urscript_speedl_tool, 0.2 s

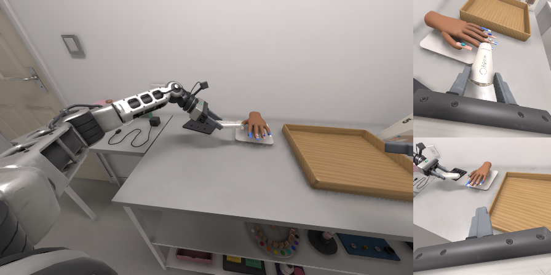R 377 172 214, -32 48 82, 93 0 36, 0. L 51 269 493, 81 58 -4, -4 0 -100, 46. Base. Head 26 35. Camera 384, 0 57 82, 100 0 0

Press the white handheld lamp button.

speedl(in_tool([0.061, 0.014, 0.204, 0.33, -0.08, -0.17]), a=5) # right
rq_move(255) # right
speedl(in_tool([0.121, 0.011, 0.171, -0.15, 0.00, 0.10]), a=5) # left
rq_move(170) # left
set_base([0.000, 0.000, 0.00])
set_head([0.00, 0.00])
